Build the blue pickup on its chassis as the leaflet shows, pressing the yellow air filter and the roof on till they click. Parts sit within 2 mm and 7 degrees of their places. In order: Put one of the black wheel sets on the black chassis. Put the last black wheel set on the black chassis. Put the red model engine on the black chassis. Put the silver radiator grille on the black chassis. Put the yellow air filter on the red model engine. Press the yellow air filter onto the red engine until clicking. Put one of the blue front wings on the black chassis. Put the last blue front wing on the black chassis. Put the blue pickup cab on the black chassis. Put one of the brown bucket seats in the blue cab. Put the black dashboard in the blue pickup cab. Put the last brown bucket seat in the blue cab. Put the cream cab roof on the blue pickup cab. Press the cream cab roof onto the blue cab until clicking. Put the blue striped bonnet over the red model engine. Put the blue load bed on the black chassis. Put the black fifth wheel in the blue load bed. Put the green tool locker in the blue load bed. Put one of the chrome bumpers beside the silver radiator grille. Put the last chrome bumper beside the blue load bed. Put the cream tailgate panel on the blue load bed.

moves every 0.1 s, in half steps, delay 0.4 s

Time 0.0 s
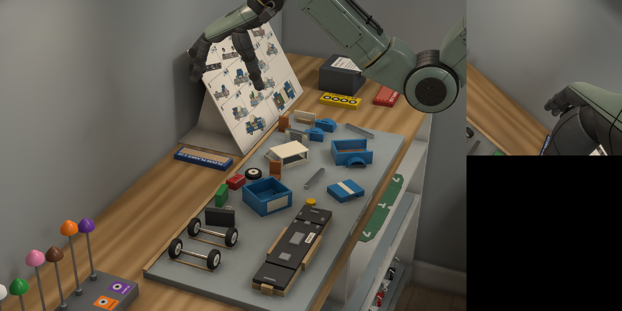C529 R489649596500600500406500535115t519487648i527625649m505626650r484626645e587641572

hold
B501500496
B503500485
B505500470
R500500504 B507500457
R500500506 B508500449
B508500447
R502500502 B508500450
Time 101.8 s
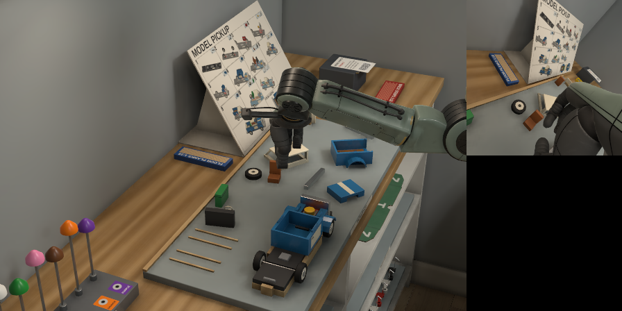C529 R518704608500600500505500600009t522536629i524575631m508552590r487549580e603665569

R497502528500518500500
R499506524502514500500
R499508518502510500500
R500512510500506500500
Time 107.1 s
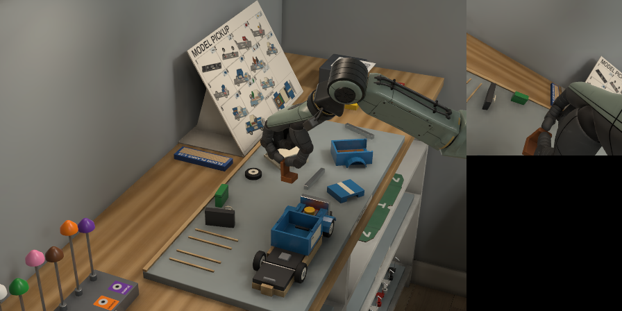C529 R519696588498600504421496561000t522544628i525566630m508553577r487551567e628671566

R504496442498436502500
R504496442498436502500
R504498442496436502500
R504498442496436500500
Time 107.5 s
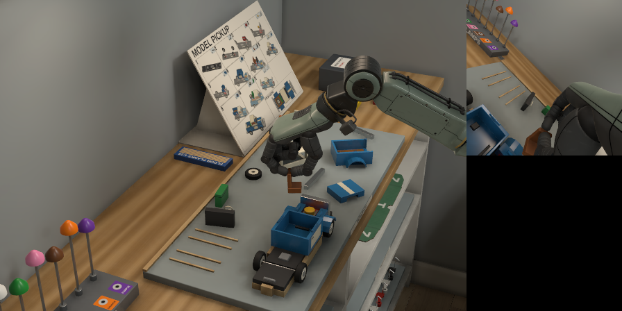C529 R520695575495600503402494517000t522544628i525566630m508553577r487551567e634672566

R502496442496436500500
R502496442496436500500
R504502446498438500500
R504508452498446500500
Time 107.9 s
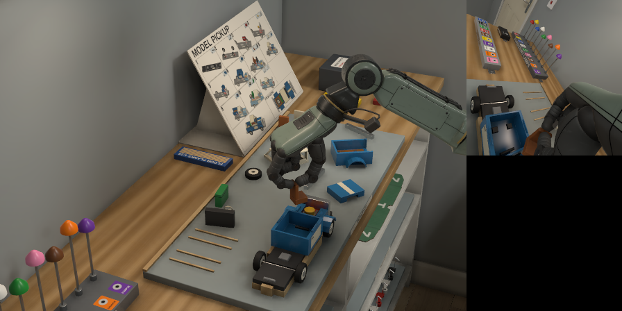C529 R522694562492600500405493468000t522544628i525566630m508553577r487551567e632671567

R501520468496464498500
R501528484496480498500
R502520494
R500506498
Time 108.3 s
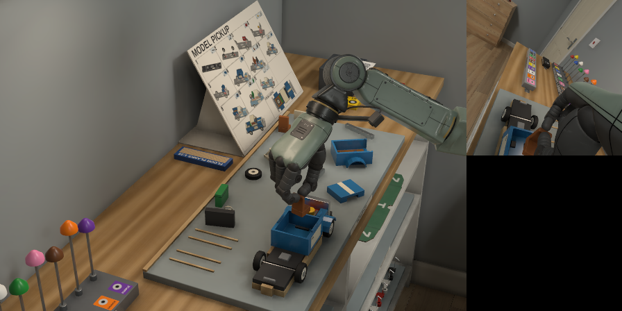C529 R523694549493600496431492428000t522544628i525566630m508553577r487551567e624670568

R500500500500500500500
hold
hold
R500504500
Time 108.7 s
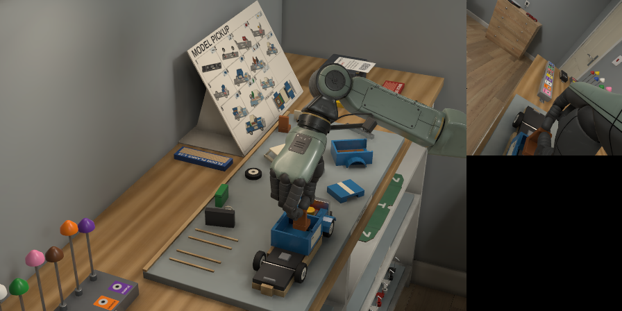C529 R523698544494600493446491417000t522544628i525566630m508553577r487551567e620670568

R500506500500502498500
R500506500
R500504500
R500506500
R500510502
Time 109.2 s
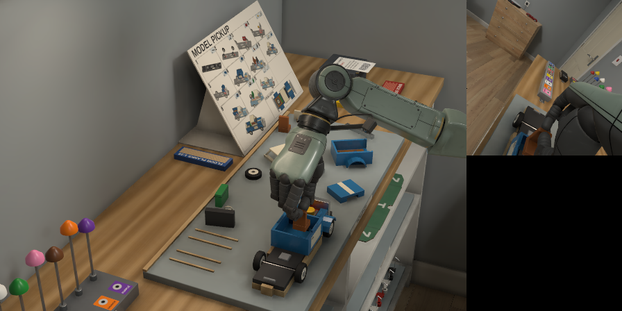C529 R523699544494600493446491417000t522544628i525566630m508553577r487551567e620670568

R500512502
R502510500
R502510498t502504498i501494497m500501499r500501500
R500510498
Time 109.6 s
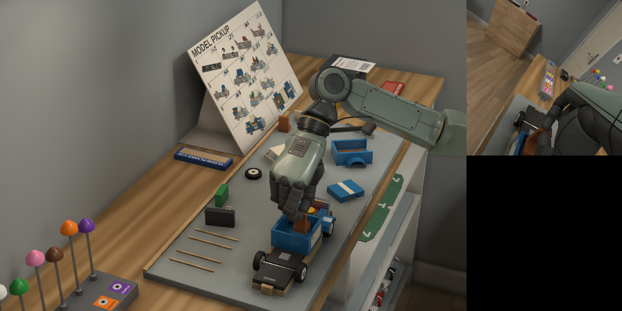C529 R523700544495600493445492417000t522544628i525566630m508553577r487551567e620670568

R500510500
R500510500
R500510498
R500510498
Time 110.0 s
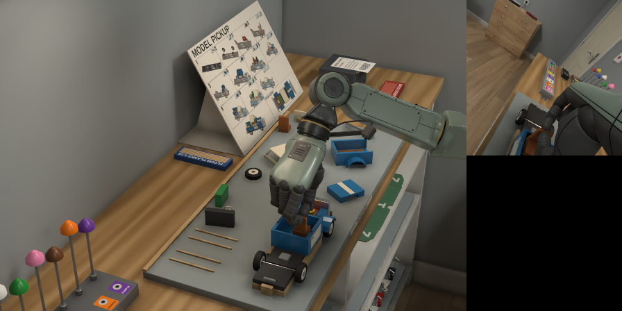C529 R523703544495600493445492417000t522544628i525566630m508554576r487551567e621670568

R500510498
R500510498
R500510500
R500510500
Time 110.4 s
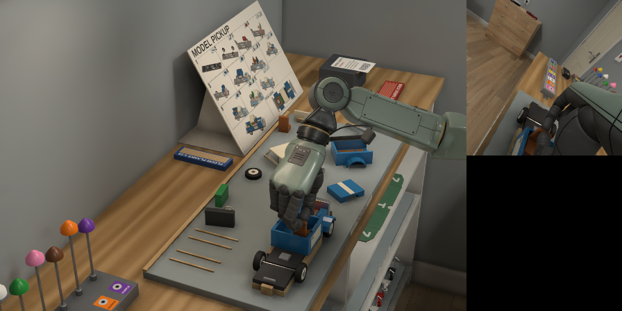C529 R523705544495600493445492417000t523544628i525566630m508554576r487552567e622670568

R500508500
hold
hold
Rt500504499i500496498
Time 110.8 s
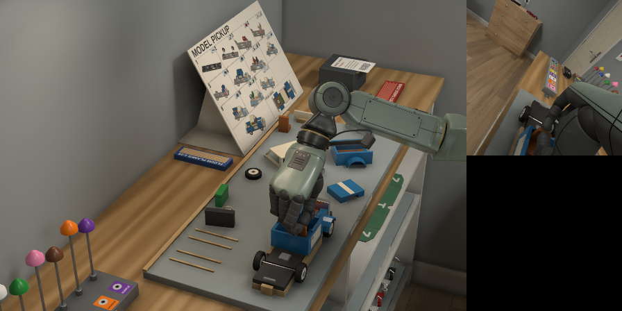C529 R523707544495600493445492417000t523544628i525566630m508554576r487552567e622670567

Rt500501499i500499499
Rt500499500i500501500
hold
Rt500499500i500501500
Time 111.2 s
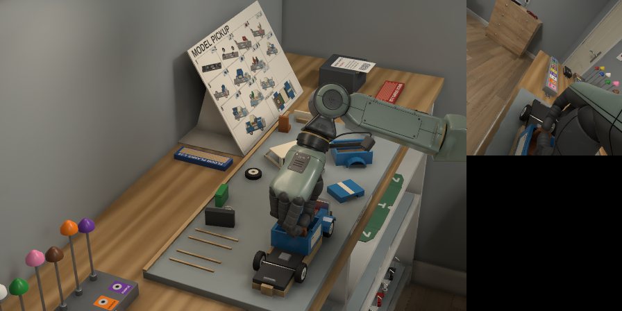C529 R523708544495600493445492417000t523544628i525566630m508554576r487552567e622670567

Rt500499500i500501500
Rt501497500i500503500
Rt501495500i500504500
Rt500496500i499504500m500499502r500499502
Rt499499500i499504500m500499507r500498506
Rr500497508
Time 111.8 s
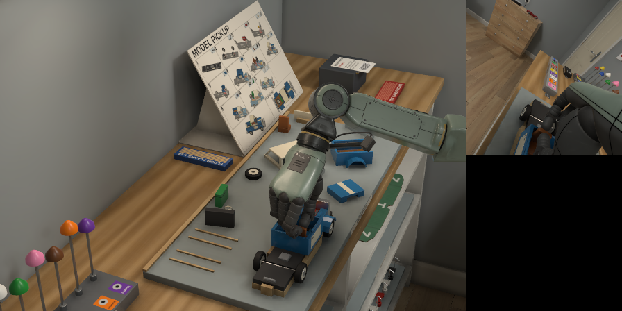C529 R523708544495600493445492417000t523542628i525568631m508554576r487552567e622670567

Rm500500507r500498508
Rm499500507r500499506
Rm499499506r500500504
hold
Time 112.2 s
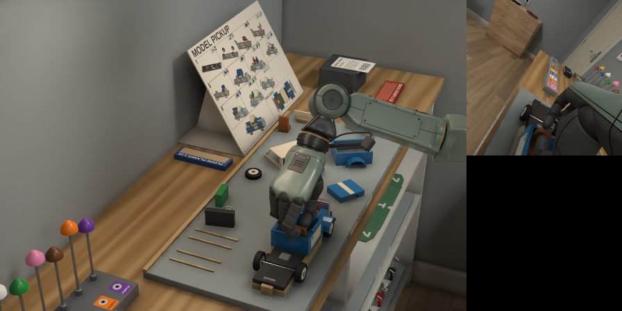C529 R523708544495600493445492417006t523538628i524572631m508553578r487551570e622670567

R500498500t500498500i500502500m500500502
R500482500t499496500i499504500
R500466500
R500474500
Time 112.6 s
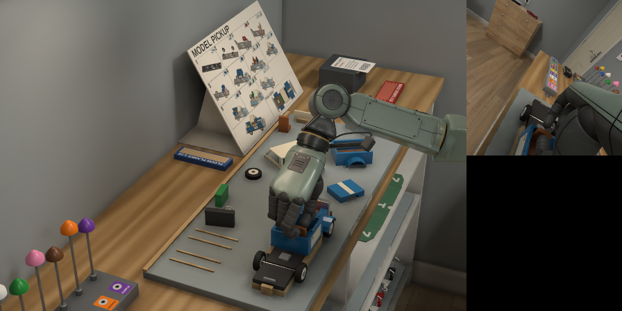C529 R523708544495600493445492417006t523539628i524574631m508553587r487549578e622670567

hold
hold
hold
hold
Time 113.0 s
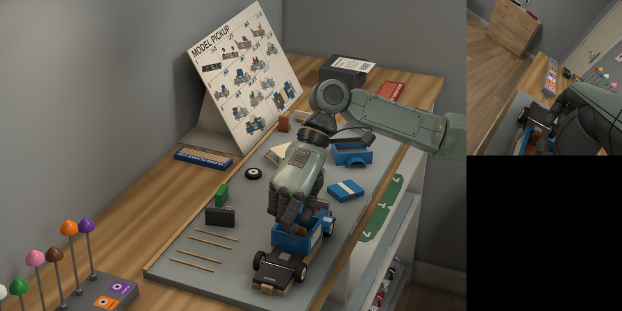C529 R523704544495600493445492417010t522536628i523577631m508553589r487549579e622670568

R500498500
Re496514500
Re494524502
Re492530502
Re488532501
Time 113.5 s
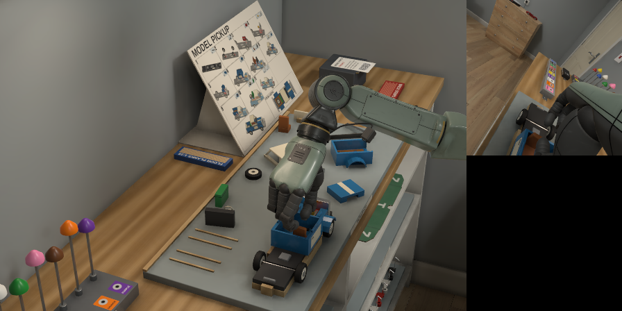C529 R523703544495600493445492417011t522535628i523578631m508553589r487549579e621670568

Re488534501
Re486532501
Re486530501
Re490526502
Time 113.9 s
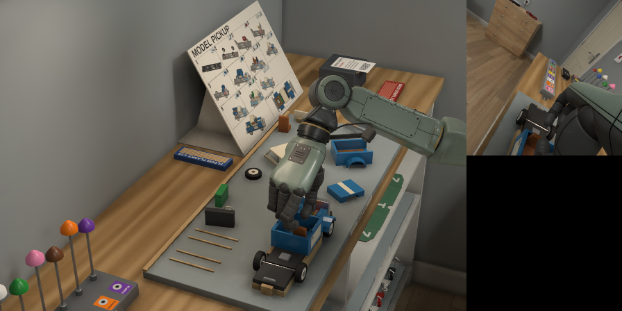C529 R523703544495600493445492417011t522535628i523578631m508553589r487549579e620674568

R500502500e492518502
Re496510502
hold
hold
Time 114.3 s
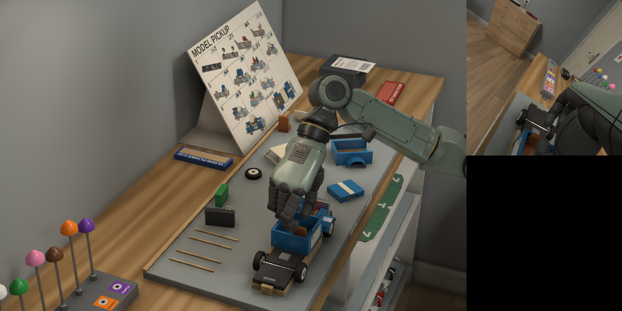C529 R523703544495600493445492417011t522535628i523578631m508553589r487549579e618681568

R496494506500514500500
R488488511500528500500
R479494515500544498500
R473504521502560498500
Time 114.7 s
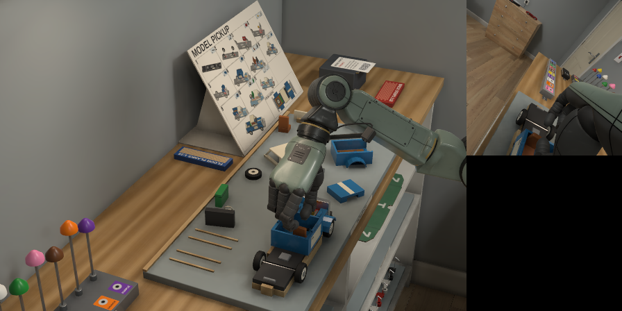C529 R523703544495600493445492417011t522535628i523578631m508553589r487549579e616684568

R471506523502568498500
R469506525502570500500
R467508525502570500500
R467508525502570498500
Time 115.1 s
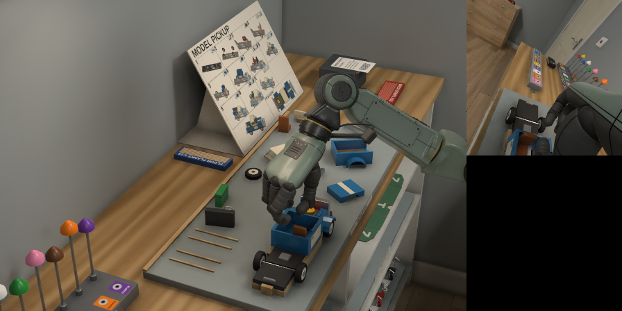C529 R519702547495600495425493434011t522535628i523578631m508553589r487549579e618684568

R467506525502570498500
R467506525502570500500
R467506525502570500500
R467506527500570498500
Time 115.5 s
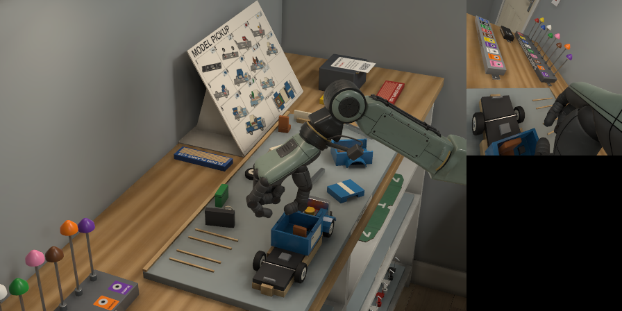C529 R513704552495600499402495481011t522535628i523578631m508553589r487549579e622685566

R467508527500570498500
R467508525502570498500
R467506525500570498500
R467506527500572498500
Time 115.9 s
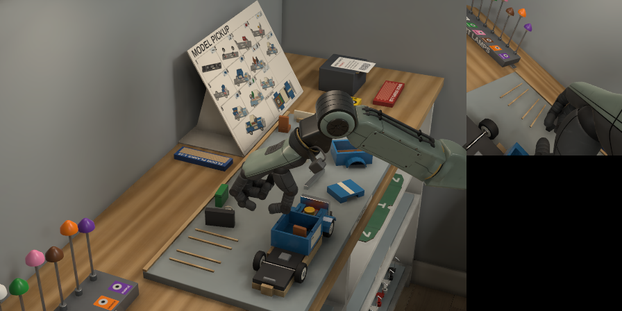C529 R505705558496600501406496533011t522535628i523578631m508553589r487549579e617684563

R467506527500572498500
R467506525500570498500
R467506525500568498500
R469504525500566500500
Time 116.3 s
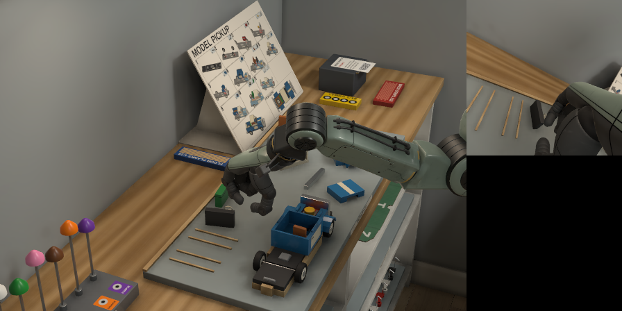C529 R498707564498600501436498577011t522535628i523578631m508553589r487549579e604680559

R473504523498560500500
R475504521498554500500
R477504521498548500500
R481502515498540500500
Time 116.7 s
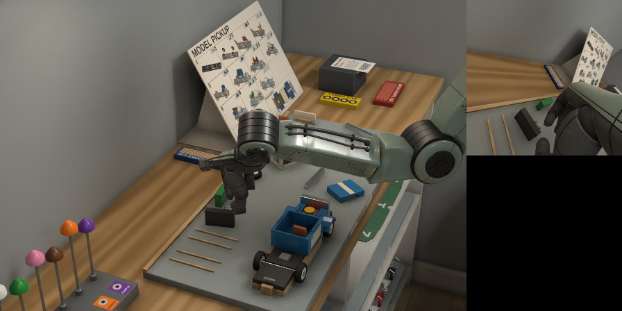C529 R491708569500600501484499599011t522535628i523578631m508553589r487549579e585670555

R488500509500528500500
hold
R500500502
hold
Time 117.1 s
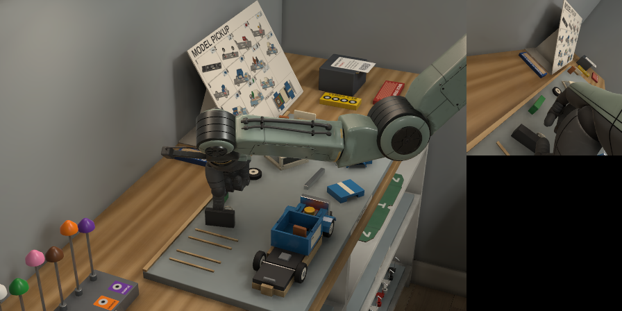C529 R486709574500600500524500597011t522535628i523578631m508553589r487549579e569657555

hold
R500516500
R500534500
R500538500
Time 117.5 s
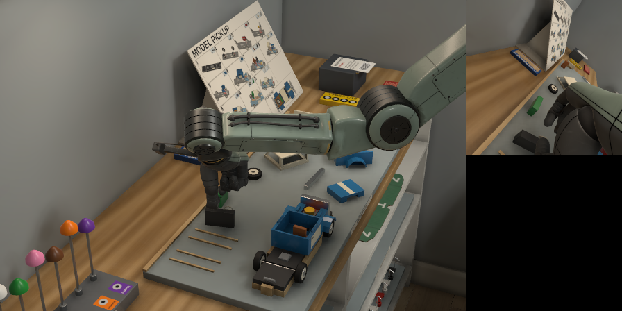C529 R485709574500600500532500595011t522535628i523578631m508553589r487549579e564652555

R500530500
R500516500
hold
hold
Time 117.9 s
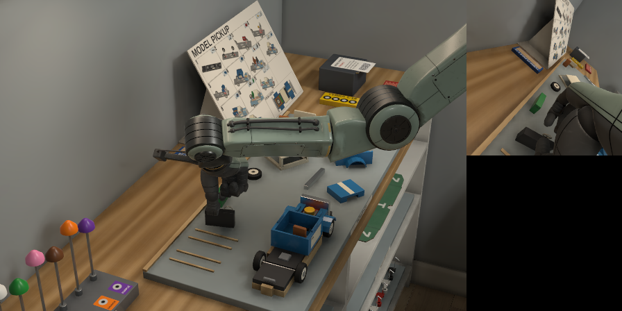C529 R485714575500600500532500595011t522535628i523578631m508553589r487549579e564652555

Rt500501501i500498500
Rt501504500i501495500
hold
Ri501495500
Rt500502500i500495500
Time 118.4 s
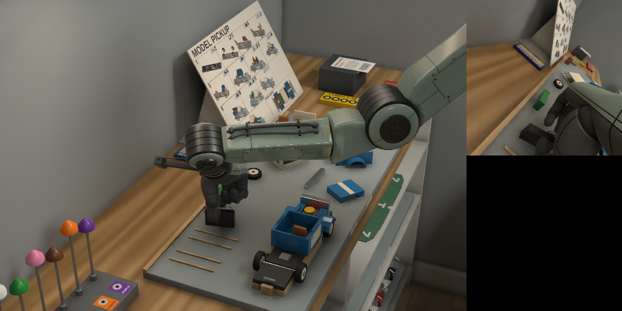C529 R485717575500600500532500595011t522535628i523578631m508553589r487549579e564652555

Ri500495500
Rt500502500i501495500
Rt500503500i501495500
Rt500504500i501495500
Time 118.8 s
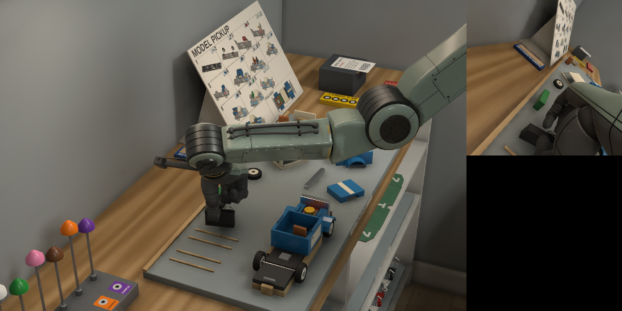C529 R485717575500600500532500595005t522539628i524573631m508553589r487549579e564652555

Rt500500499i500499499
Rt500502498i500497497m500500499r500500499
Rt500503498m500500496r500500496
Rt500504499i500496498
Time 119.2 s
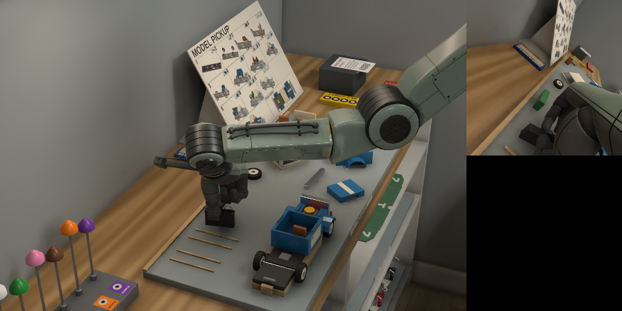C529 R485717575500600500532500595001t522540629i525568631m508553589r487549579e564652555

Rt501505499i501495498m500500496r500500496
Rm500500496r500500497
Rt501506498i501494497m500500496r500500497
Ri501493497m500500496r500501497
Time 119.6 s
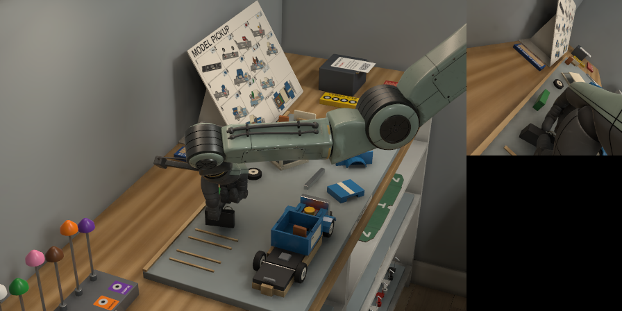C529 R485717575500600500532500595001t522540628i525567631m508553587r487549577e564652555

R500500500
R502486498500496500500m500500496r500501497
R506474498500488500500
R512474495500474500500m500500497r500501497
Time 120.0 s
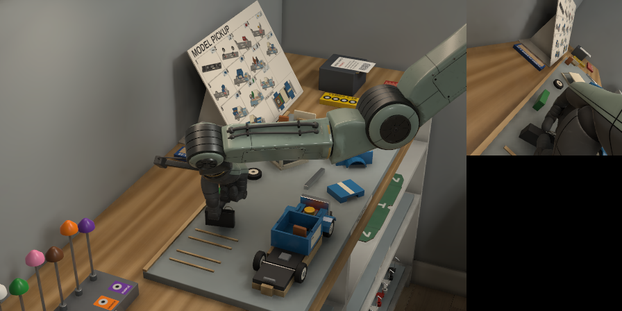C529 R485717575500600500532500595000t522541628i524567631m508553582r487549573e564652555

R520480493500462500500m500501498
R524484491500454500500
R526484491500448500500
R528482489500444500500
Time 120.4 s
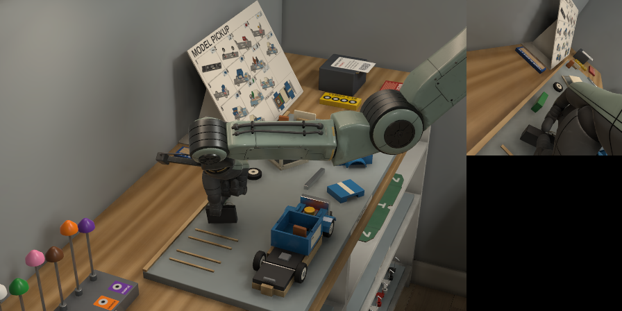C529 R485713574500600500525500597000t522540629i524567631m508553578r487550570e566654555

R531482487500440502500m500500499r500501499
R533482487500436500500
R535480487500432500500
R535480487500432500500
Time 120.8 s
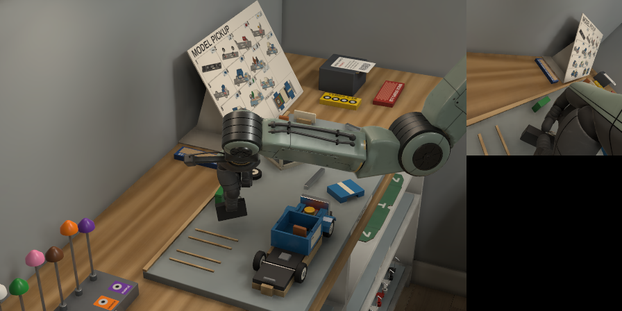C529 R491709572500600499489501599001t522540629i524567631m508554576r487551568e580666556

R535482487500432500500
R533480487500432500500
R533480487498434500500
R535480487498434500500
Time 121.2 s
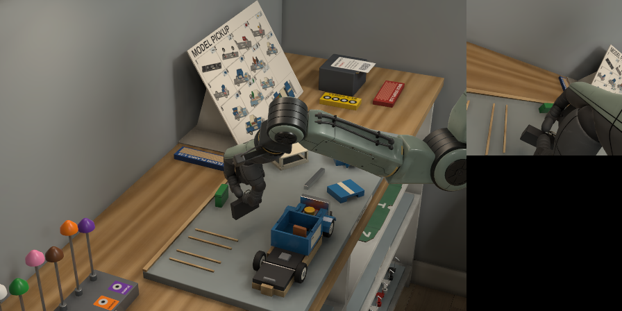C529 R499705569500600500437500578001t522540629i524567631m508554575r487552567e600679560

R535480487500432500500
R533480487500432500500
R533480487498434498500
R533482487498434498500
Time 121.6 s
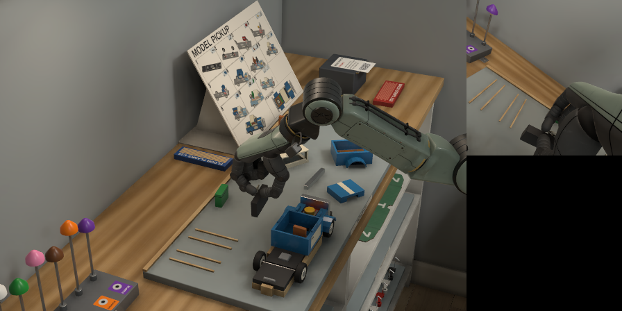C529 R505701566500600500410500543001t522540629i524567631m508554575r487552567e609682563

R533484487498432498500
R535484487500432498500
R535486487500432498500
R533492487498432498500
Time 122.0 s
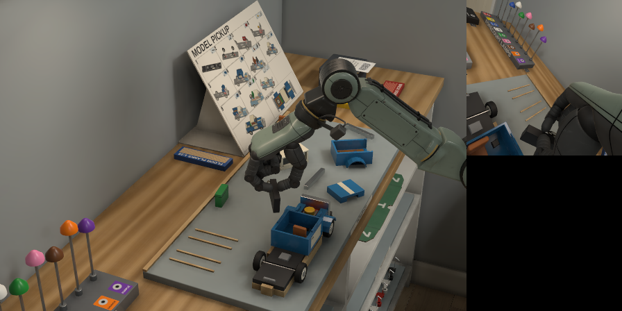C529 R513696563500600500400500493001t522540629i524567631m508554575r487552567e615684566

R531504487498434498500
R528516489498440498500
R522532493498458496500
R512540497500478496500
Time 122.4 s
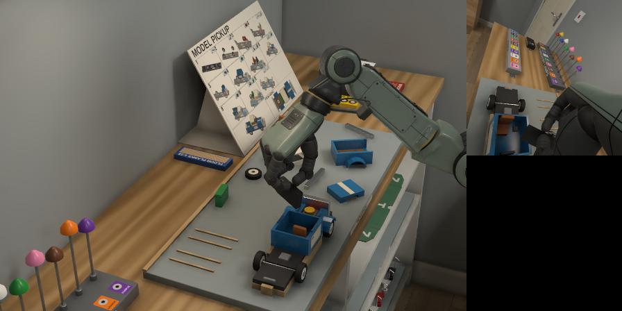C529 R520693560499600501417500444001t522540629i524567631m508554575r487552567e614683569

R504528498500492498500
hold
hold
hold
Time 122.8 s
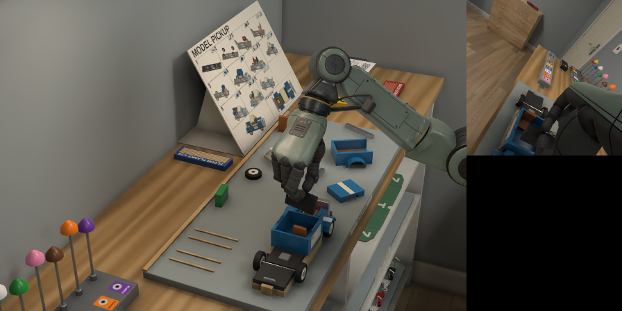C529 R526697558500600500444500417001t522540629i524567631m508554575r487552567e612683571

R500502500496500492500
R498504502491500480500
R496504502491500480500
R496504502497500488500
R500504500
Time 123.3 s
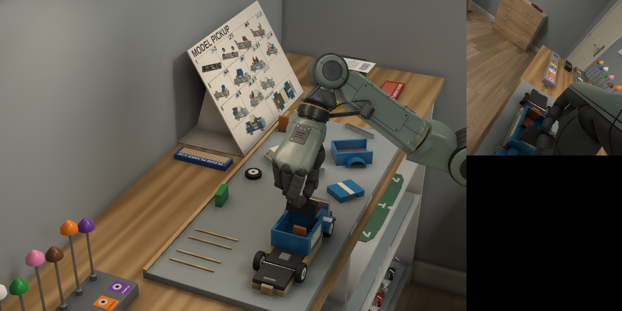C529 R526700558500600500445500416001t522540629i524567631m508554575r487552567e612683571

R502506498
R502510498
R500512500
R498512502
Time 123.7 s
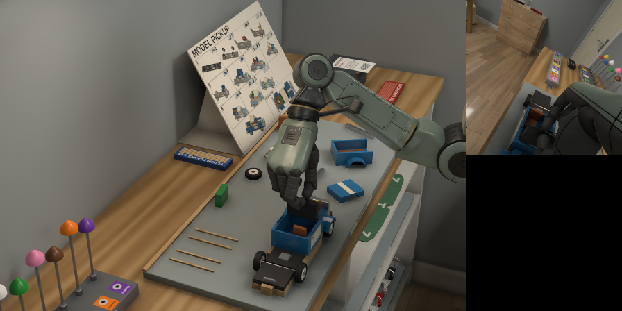C529 R526701558512599495446503416001t522540629i524567631m508554575r487552567e607681573

R500510502
R500508500
R500510500
R500510500
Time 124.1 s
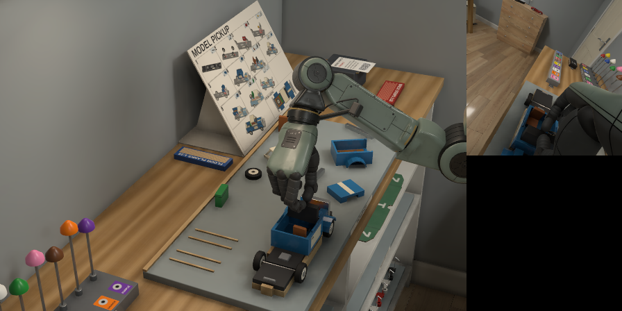C529 R526703558512599495446503416001t522540629i524567631m508554575r487552567e608681573

R500510500
R500510500
R502510500
R502510500
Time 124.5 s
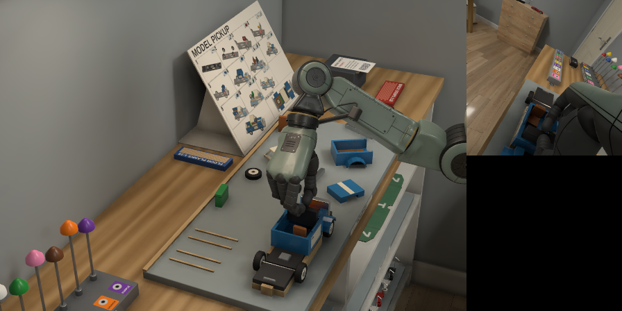C529 R526705558512599496446503416001t522540629i524567631m508554575r487552567e608682573

R500510500
R500510500
R500506500
hold
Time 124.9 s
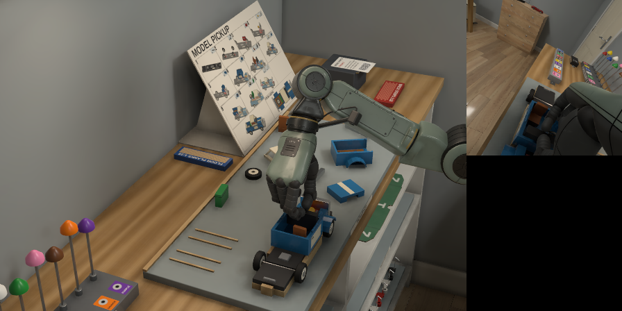C529 R526707558512599495446503416001t522540629i524567631m508554575r487552567e609682572

R500504500
hold
hold
R500500500
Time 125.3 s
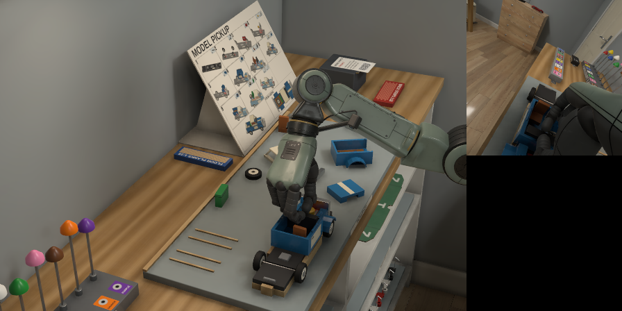C529 R526709558512599495446503416001t522540629i524567631m508554575r487552567e610682572

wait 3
Rt501504498i501496498
Rt500501500i500499500
Rt500499500i500501500
hold
Rt500498500i500502500
Rt500497500i499506500m500499505r500498504
Rt500494500i499509500m500498508r500497507
Ri499508499m500499510r500497508
Rt500497500m500500507r500499507
Rt500501500m500500506r500500506
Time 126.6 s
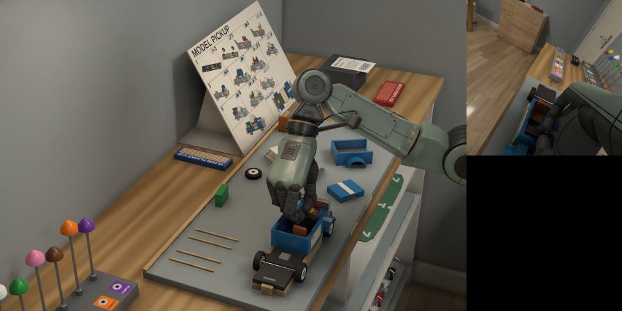C529 R526709558512599496446503416002t522539629i525568631m508554575r487552567e610682572

R500492500m500500504r500500504
R500474502
R500466502
R500478500
